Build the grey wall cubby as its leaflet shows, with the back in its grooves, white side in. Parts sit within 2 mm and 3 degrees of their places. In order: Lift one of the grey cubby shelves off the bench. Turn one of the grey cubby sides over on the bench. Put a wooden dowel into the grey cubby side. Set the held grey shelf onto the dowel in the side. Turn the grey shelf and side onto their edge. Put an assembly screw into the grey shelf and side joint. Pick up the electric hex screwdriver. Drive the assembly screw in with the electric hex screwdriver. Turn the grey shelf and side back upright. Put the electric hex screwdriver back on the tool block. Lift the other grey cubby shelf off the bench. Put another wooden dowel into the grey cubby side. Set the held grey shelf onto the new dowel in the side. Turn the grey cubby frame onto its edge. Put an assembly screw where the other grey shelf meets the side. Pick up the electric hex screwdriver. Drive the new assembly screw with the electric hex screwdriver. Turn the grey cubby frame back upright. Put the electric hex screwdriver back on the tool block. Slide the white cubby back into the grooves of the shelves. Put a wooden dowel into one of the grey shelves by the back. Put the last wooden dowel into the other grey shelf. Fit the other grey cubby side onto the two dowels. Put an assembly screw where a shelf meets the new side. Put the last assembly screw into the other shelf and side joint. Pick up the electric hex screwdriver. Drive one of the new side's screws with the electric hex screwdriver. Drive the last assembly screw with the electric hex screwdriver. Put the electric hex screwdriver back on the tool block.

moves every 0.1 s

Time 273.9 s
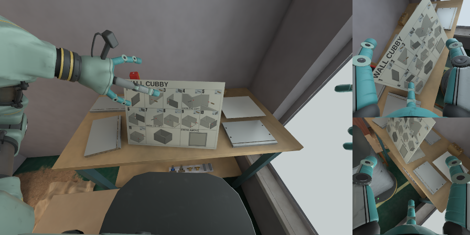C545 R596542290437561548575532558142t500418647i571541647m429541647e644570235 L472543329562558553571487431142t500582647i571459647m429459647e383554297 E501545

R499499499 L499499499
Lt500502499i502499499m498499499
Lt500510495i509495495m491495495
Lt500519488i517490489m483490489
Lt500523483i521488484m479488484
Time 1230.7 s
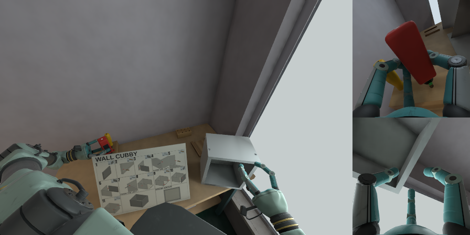C536 R573607310487500599500400500058t500463646i533519646m468519646e599630187 L400633361589506546546496411029t500538645i504486640m495485640e381578299 E528536

hold
hold
hold
L500499498
L500500499t500463484i473522473m526521475
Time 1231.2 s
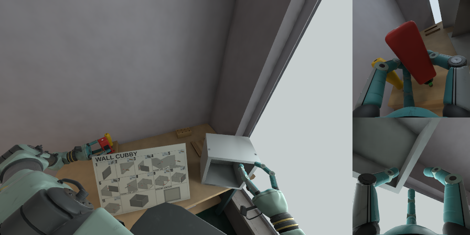C536 R573607310487500599500400500058t500463646i533519646m468519646e599630187 L400633362588506546547496412029t500538645i504486640m495485640e381578299 E528536

Lt500487497i490509493m510509494
Lt500501500i500500501m500500501
Lt500502500i501500500m499500500
Lt500503500i502499500m498499500
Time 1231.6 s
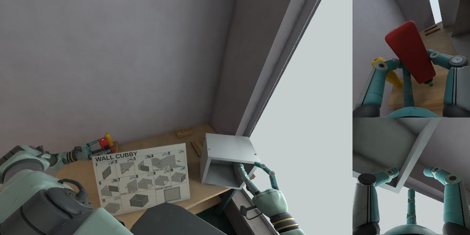C536 R573607310487500599500400500058t500463646i533519646m468519646e598630187 L400634362588506546547496412033t500540645i506485642m493484641e381579299 E528536

Lt500503500i503499499m497499499
L501499498t500513501i521491503m479491504
Lt500522501i533487504m468488505
Lt500518501i534489504m466490505
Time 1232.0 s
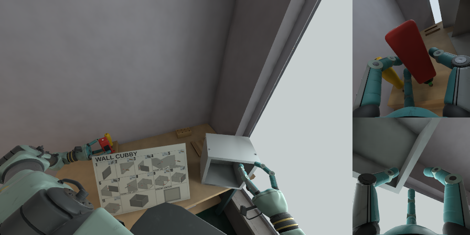C536 R573607310487500599500400500058t500463646i533519646m468519646e598630187 L400634362588506546547496412049t500548646i515481643m484480643e381579299 E528536

Lt500508500i524494502m476495502
Lt500498500i513498500
Lt500495500m494499500
Lt500494500i503500500
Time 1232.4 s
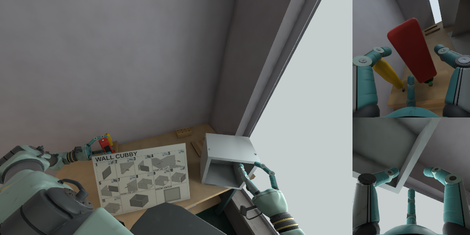C536 R573607310487500599500400500058t500463646i533519646m468519646e598630187 L400634362588506546547496412093t500559646i545473646m455473647e381579299 E528536

hold
Lm499500500
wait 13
R501500496 L499497497
R503501493 L496496494
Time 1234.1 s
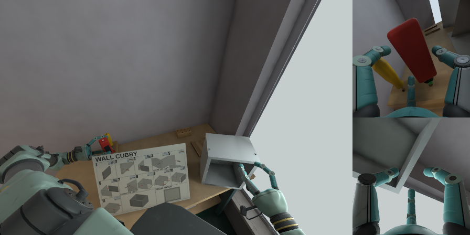C536 R573607310487500599500400500058t500463646i533519646m468519646e598630187 L400634362588506546547496412093t500555646i547473646m453473647e381579299 E528536

R506503488 L489492490
R509505485 L482488486
R511507482 L474481483
R512508480 L469475479
